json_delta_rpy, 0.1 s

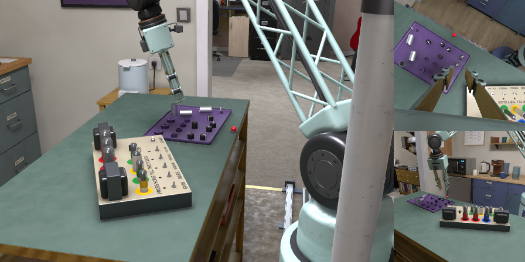R 695 -433 173, -25 -16 -95, -63 78 3, 40. Base. Camera -98 750 595, 48 -80 -37, -86 -52 -1

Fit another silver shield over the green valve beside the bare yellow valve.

{"arm": {"position": {"x": 5.6, "y": -23.6, "z": -1.2}, "rotation": {"roll": -0.5, "pitch": 1.1, "yaw": -0.5}}}
